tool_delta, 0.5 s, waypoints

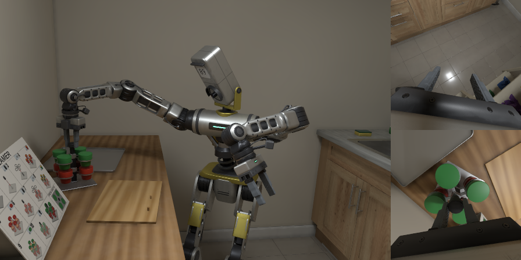R -511 429 1376, 0 100 0, 96 0 -28, 32. L 230 428 928, 49 81 -32, -55 0 -83, 72. Base. Camera 607, 1 24 97, 100 -4 0

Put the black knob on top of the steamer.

R499501504499500507514 L500501500500499500500 B500500500
